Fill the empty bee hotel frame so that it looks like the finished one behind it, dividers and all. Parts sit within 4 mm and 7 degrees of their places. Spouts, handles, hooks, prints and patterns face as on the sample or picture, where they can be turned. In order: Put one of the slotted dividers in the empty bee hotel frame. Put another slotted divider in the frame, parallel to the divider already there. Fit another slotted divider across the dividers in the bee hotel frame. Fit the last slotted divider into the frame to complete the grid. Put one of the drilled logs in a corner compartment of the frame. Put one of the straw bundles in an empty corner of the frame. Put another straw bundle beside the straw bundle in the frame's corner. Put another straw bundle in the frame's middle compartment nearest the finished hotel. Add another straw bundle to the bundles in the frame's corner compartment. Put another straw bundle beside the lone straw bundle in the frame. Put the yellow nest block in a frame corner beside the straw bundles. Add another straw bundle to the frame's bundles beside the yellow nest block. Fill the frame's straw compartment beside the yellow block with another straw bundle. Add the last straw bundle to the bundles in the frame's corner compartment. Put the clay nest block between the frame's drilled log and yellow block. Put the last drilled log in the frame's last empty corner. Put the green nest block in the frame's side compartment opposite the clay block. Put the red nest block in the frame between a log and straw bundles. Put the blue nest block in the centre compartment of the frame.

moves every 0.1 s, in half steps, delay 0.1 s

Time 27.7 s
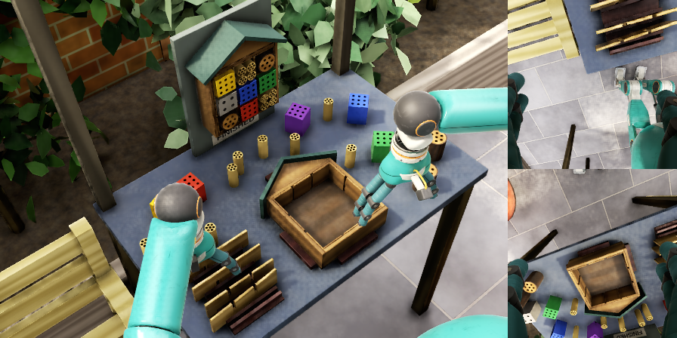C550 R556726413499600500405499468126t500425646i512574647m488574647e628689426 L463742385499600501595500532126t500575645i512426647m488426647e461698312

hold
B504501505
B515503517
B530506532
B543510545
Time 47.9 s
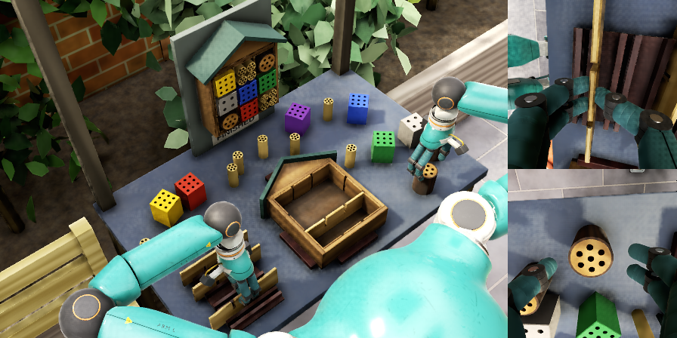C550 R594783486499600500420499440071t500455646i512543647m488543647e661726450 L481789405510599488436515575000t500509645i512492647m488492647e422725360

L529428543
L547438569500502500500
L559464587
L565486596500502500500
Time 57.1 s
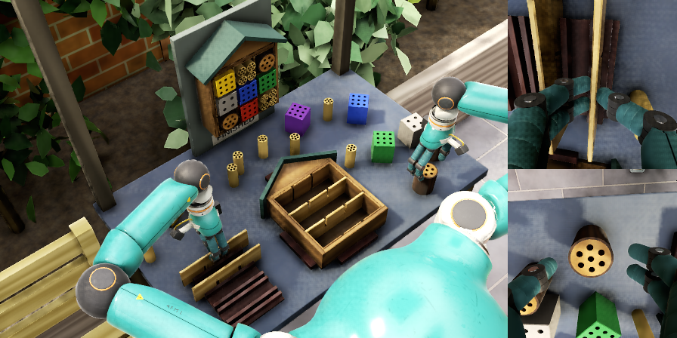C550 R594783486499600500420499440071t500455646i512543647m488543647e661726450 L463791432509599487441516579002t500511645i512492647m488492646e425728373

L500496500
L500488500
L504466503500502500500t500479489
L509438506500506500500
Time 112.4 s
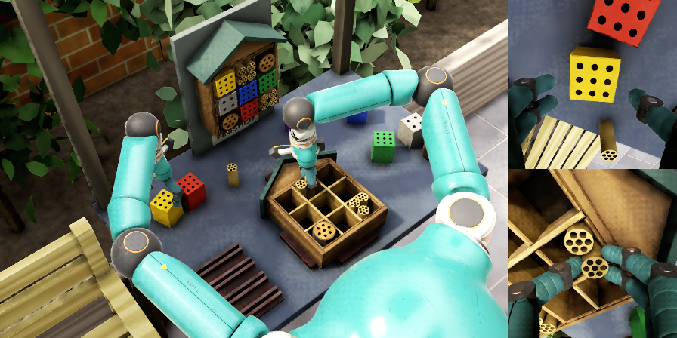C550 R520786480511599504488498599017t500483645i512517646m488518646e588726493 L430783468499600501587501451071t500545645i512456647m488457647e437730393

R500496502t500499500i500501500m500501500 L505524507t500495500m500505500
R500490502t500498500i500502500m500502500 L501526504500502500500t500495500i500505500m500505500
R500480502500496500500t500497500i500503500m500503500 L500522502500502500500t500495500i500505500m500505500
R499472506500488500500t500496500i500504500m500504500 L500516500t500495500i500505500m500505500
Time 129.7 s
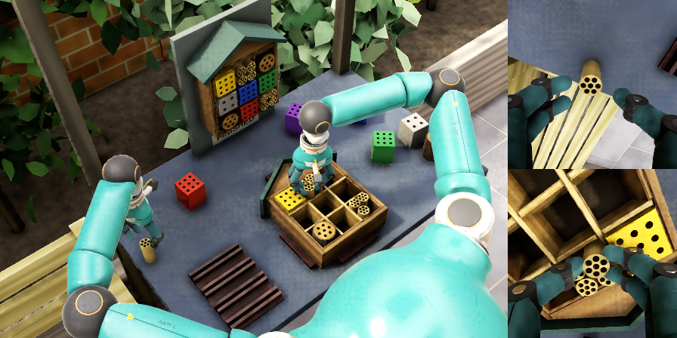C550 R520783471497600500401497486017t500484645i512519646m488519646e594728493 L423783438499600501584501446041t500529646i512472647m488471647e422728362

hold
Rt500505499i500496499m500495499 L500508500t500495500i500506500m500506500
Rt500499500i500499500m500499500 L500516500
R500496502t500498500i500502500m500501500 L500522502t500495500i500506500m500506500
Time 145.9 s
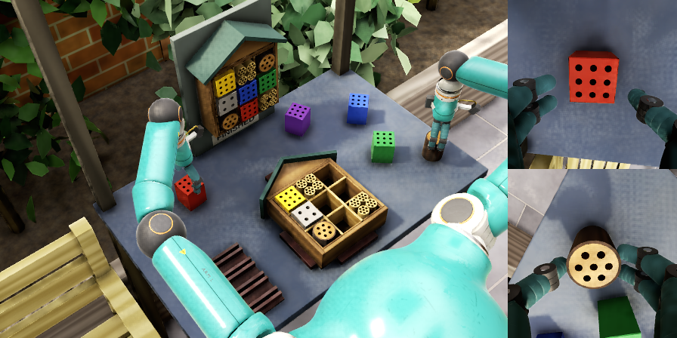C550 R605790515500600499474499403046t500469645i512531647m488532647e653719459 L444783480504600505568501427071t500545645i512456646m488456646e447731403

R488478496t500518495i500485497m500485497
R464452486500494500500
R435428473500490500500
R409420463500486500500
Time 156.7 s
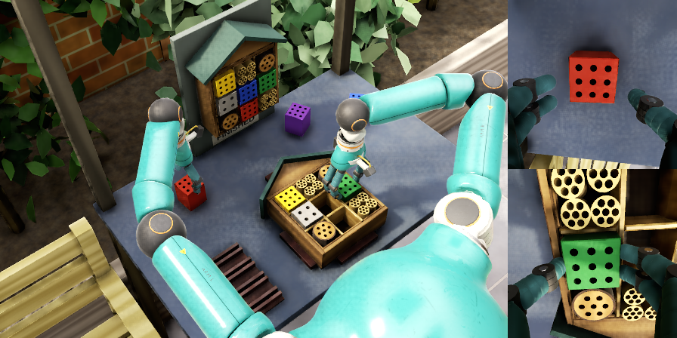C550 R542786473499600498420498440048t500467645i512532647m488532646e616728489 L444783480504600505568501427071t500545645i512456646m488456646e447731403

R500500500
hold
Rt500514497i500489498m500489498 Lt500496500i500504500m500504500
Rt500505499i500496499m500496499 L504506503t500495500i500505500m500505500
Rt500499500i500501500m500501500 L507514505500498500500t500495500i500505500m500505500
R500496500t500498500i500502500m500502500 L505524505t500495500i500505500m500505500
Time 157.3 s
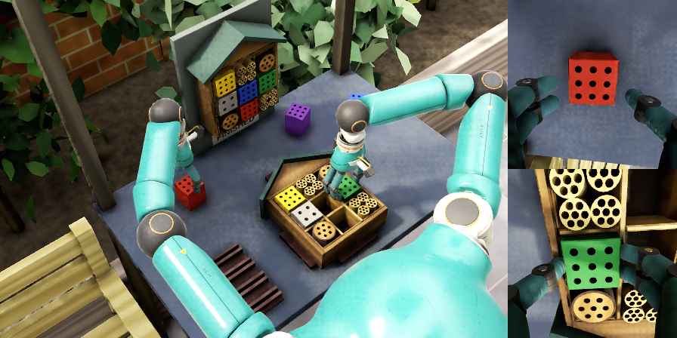C550 R542786473499600498420498440050t500466645i512533647m488533646e616728489 L445784481504600505568501427064t500541645i512460646m488460646e447731403

R500490500t500497500i500503500m500503500 L504528503t500495500i500505500m500505500
R500480500t500496500i500504500m500504500 L504524503t500495500i500505500m500505500
R501474504t500491500i500509500m500509500 L502514502t500495500i500505500m500505500
R505476521500506498500i500508500 L500508500t500495500i500505500m500505500
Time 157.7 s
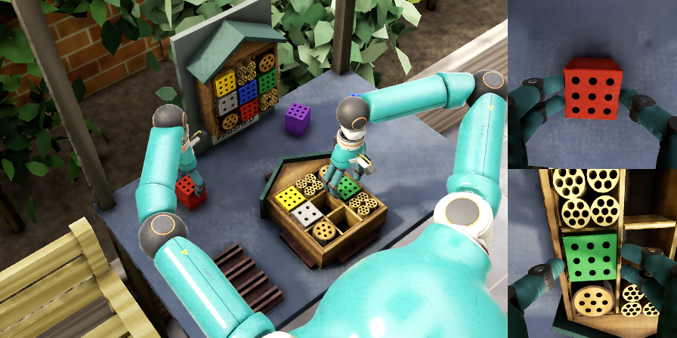C550 R542783473499600498420498440058t500462645i512537647m488537646e616727489 L445789482504600505569501427053t500536645i512465646m488465646e447734404

R509484542500514498500 Lt500501500i500500501m500505500
R515492571500522500500 Lt500496500i500503500m500503500
R521498597500528500500 Lt500489498i500508499m500507499
R522500611502532500500 Lt500481496i500513497m500511498
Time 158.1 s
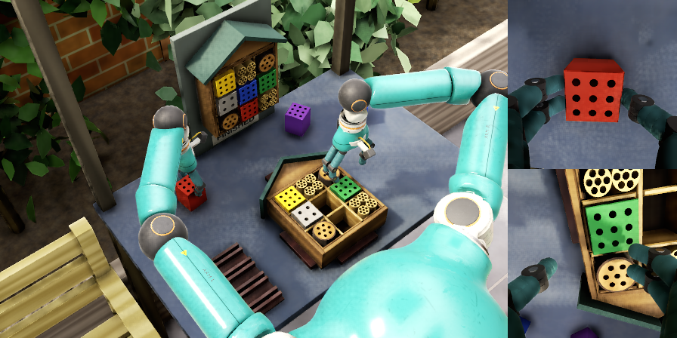C550 R544780485499600498413498451071t500456645i512543647m488543646e619726487 L445789481504600505569501427051t500535646i512467647m488467647e447734404

R522502615502534500500 L500500500t500481495i500513497m500513497
R524502615502534498500 L505494497t500481495i500515497m500515497
R524502615502534498500 L515482494
R524502615502536500500e480506509 L543456487
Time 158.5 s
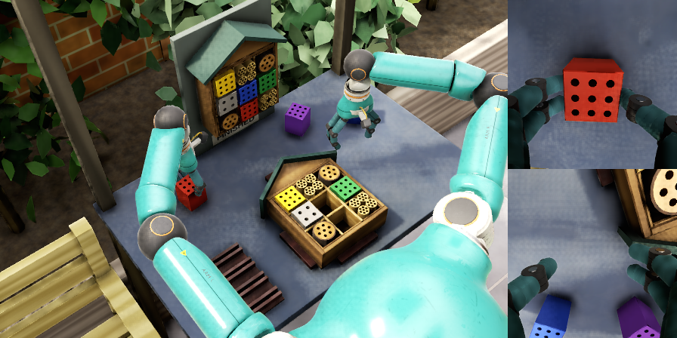C550 R549780511499600498403499475071t500455645i512543647m488543646e621728487 L446789481504600505569501427048t500533645i512467647m488467646e447734404

R523506617502536500500e472506512 L570432479500502498500
R523506617502534498500e461510514 L592418473500504498500
R522510613502532498500e451512516 L603418466500504500500
R520510601502530498500 L609438465500504500500
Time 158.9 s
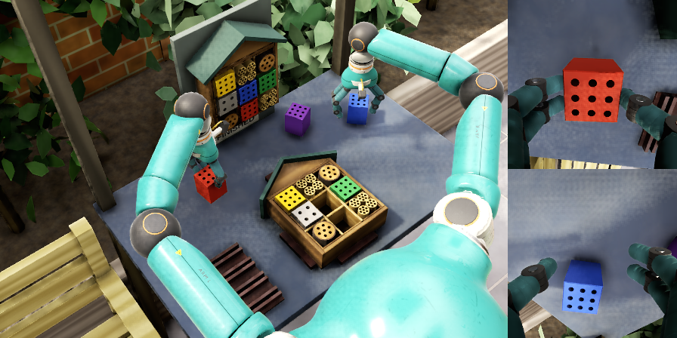C550 R554781537499600499400499501071t500455645i512543647m488543646e615730490 L463774476504600506567501426048t500533645i512467647m488467646e445726401

R514506585504526499500 L611458466e514462498
R507504556504516501500 L611480464498504498500
R504502527502508500500 L611492464
R500500510 L611498464498504500500
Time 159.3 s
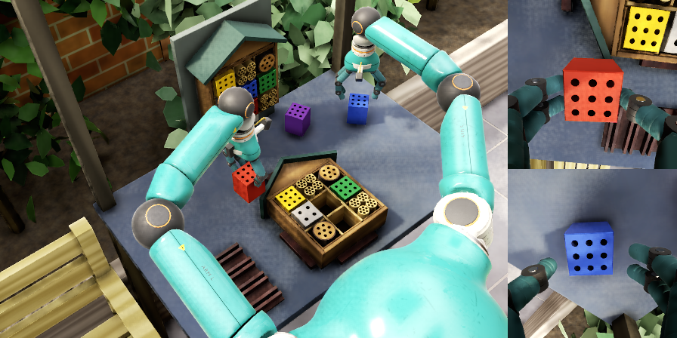C550 R558783553499600499402499518071t500455645i512543647m488543646e603732493 L487766468505600506565501424048t500533645i512467647m488467646e448718400

L611500466500504500500
L613500466500504498500
L609502465500504498500
L609504465500504500500e552486527
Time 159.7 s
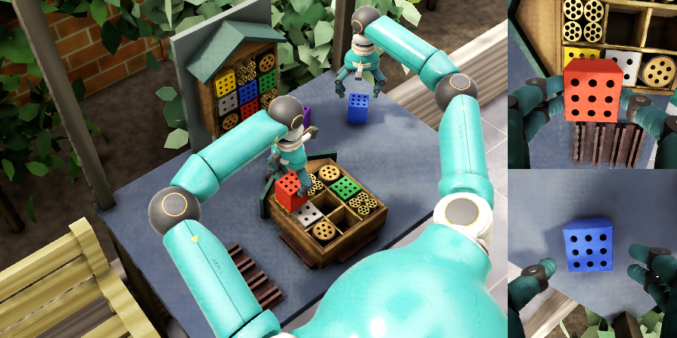C550 R558783553499600500402499518071t500455645i512543647m488543646e602733493 L515766459505600506563501422048t500533645i512467647m488467646e458715406

L607506467500504500500e557484526
L594506469e555488523
L577506474498502498500e547494520
L549504484e534496514
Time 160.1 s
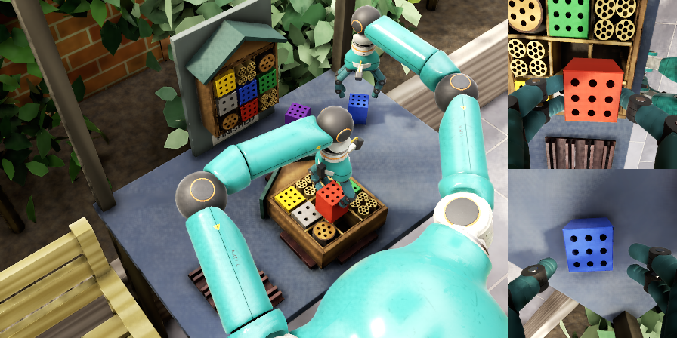C550 R558783553499600500402499518071t500455645i512543647m488543646e602733493 L535768453504600505561502421048t500533645i512467647m488467646e467712410

L523500494500502500500
L509500497
L502500500
L500500500500500498500
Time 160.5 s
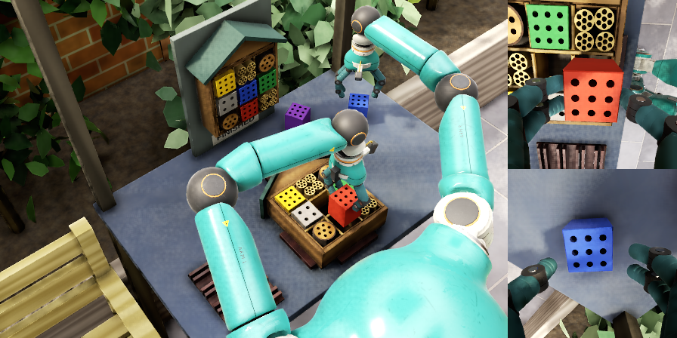C550 R558783553499600500402499518071t500455645i512543647m488543646e602733493 L540768452504600505560501420048t500533645i512467647m488467646e472712412

hold
hold
L500506502500502502500
L500512502497502504500
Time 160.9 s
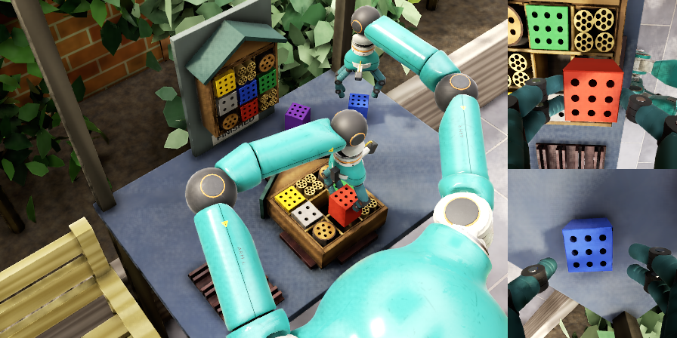C550 R558783553499600500402499518071t500455645i512543647m488543646e602733493 L540768452505600505560501420048t500533645i512467647m488467646e472712412

L500516500
L500520498
L500524498
L500528500
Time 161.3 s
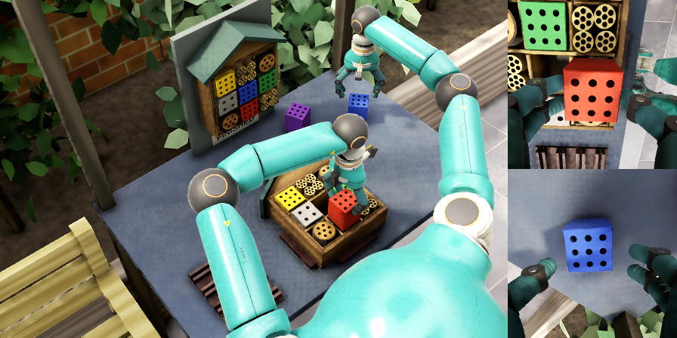C550 R558783553499600500402499518071t500455645i512543647m488543646e602733493 L540772452504600504560501420048t500533645i512467647m488467646e472714413

L500532500
L500538500
L500538500
L500536500
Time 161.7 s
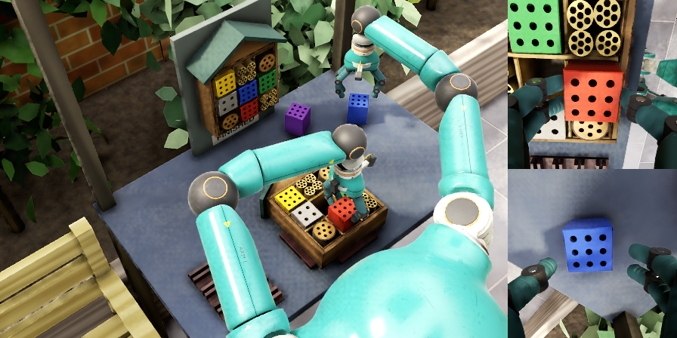C550 R558783553499600500402499518071t500455645i512543647m488543646e602733493 L540780452504600504560501420048t500533645i512467647m488467646e472717414

L500528500
L500522500
L500512498
hold
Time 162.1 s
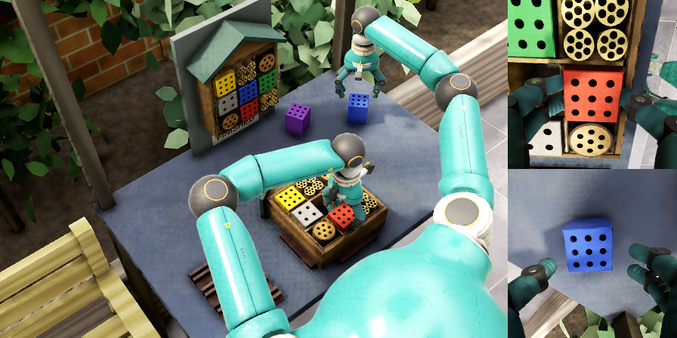C550 R558783553499600500402499518071t500455645i512543647m488543646e602733493 L540786452504600504560501420048t500533645i512467647m488467646e472721415

L500502500
hold
Rt500505500i500496500m500496500 Lt500486497i500511498m500511498
R501506496i500495500m500495500 Lt500495499i500504499m500504499
R503514492t500505500i500495500m500495500 L500500500t500501500i500499500m500499500
R505522495t500505500i500495500m500495500 L500492500t500502500i500498500m500498500
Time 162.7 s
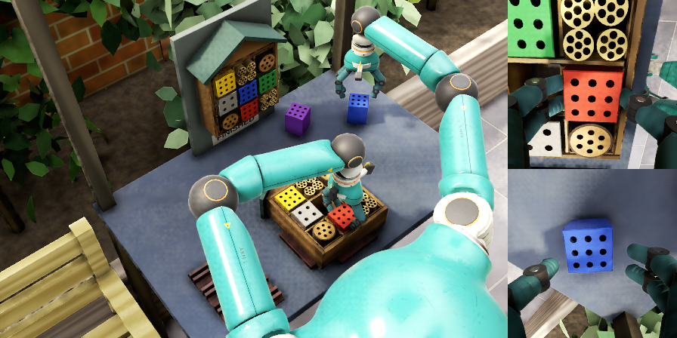C550 R558783553499600500402499518065t500459645i512541647m488541646e603733493 L540786452504600504560501420049t500533645i512467647m488467646e472721415

R503526496t500505500i500495500m500495500 L500482498t500503500i500497500m500497500
R500522498t500505500i500495500m500495500 L497462495t500504500i500496500m500496500
R500514498t500505500i500495500m500495500 L488450488t500510500i500491500m500491500
R500508498t500505500i500495500m500495500 L470458471
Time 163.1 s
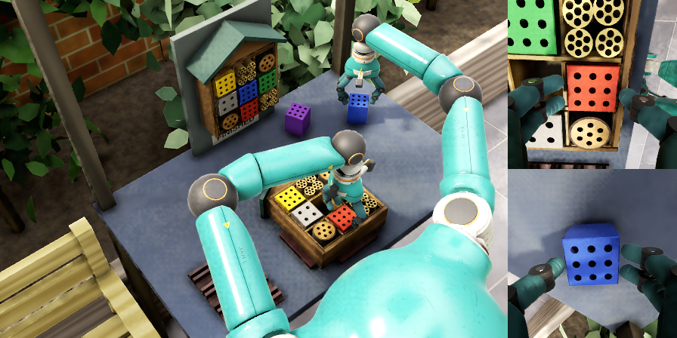C550 R558788552499600500402499518054t500464645i512535647m488535646e605735493 L539782451504600504560501420056t500536645i512463647m488464646e471719415

Rt500501500i500499500m500499500 L451476451498500502500i500495500e449476467
Rt500507499i500495499m500495499 L436490435
R498500500t500514497i500490498m500490498 L426498421495500503500
R497494495500498500500t500518495i500486497m500486497 L421500416
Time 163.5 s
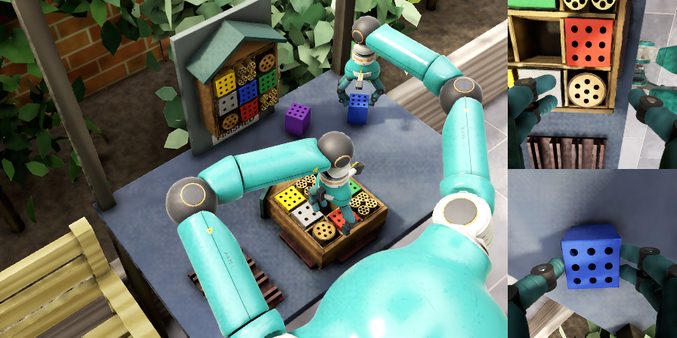C550 R558789552499600500402499518051t500465645i512533647m488533647e605735493 L530775441503600504560501420071t500545645i512456647m488456646e460714408

R494484485500496500500 L422500418495500503500e425496437
R488458460502490500500t500518495i500485497m500485497 L431500428e435494437
R478434434500482500500 L443500440e451496443
R470420414500476500500 L464500462498500502500
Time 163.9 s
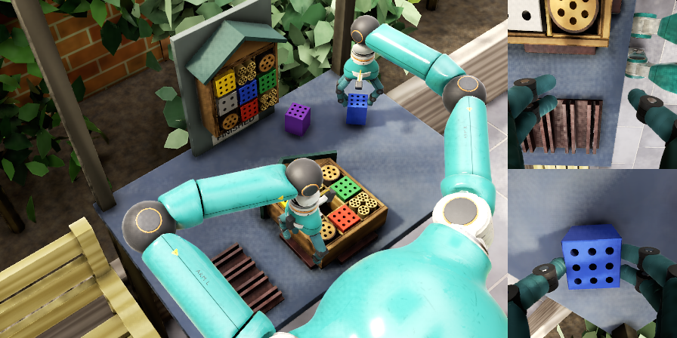C550 R557785547499600500401499514049t500467645i512533646m488533646e608733492 L513775424501600501560501420071t500545645i512456647m488456646e444713394

R466420401500472500500 L483500481
R467436395498472500500e523468485 L493500493498500502500
R465458393498472500500
R463480393498470500500
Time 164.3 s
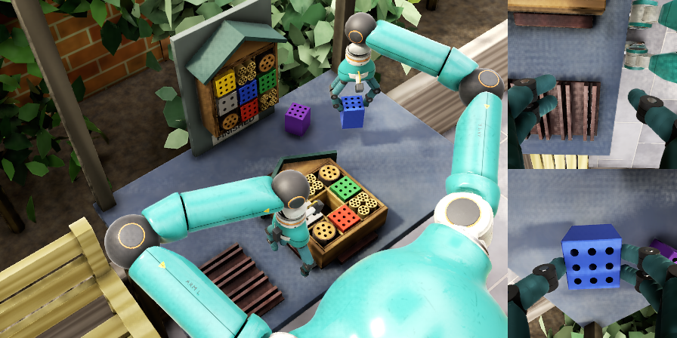C550 R549768523499600501400499491048t500467645i512533646m488533646e615724488 L507775418500600500560500420071t500545645i512456647m488456646e439713388

R463492391498470502500
R463498393498472502500
R463500393498470500500
R461502392498470500500e475492506
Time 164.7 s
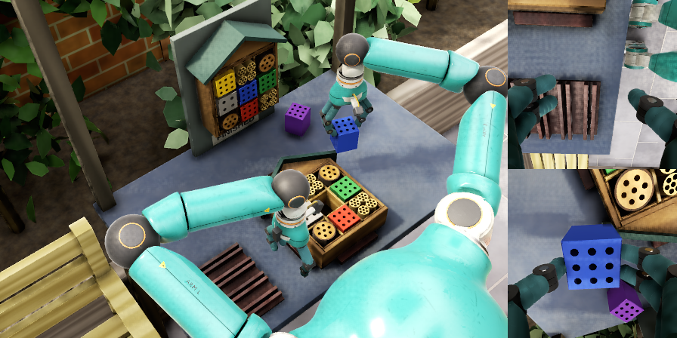C550 R542766502499600501404499472048t500467645i512533646m488533646e615724488 L507775418500600500560500420071t500545645i512456647m488456646e439713388

R463502393498472500500e466490507
R465504395498472500500e458490507
R466506401498472502500
R471506418498478502500
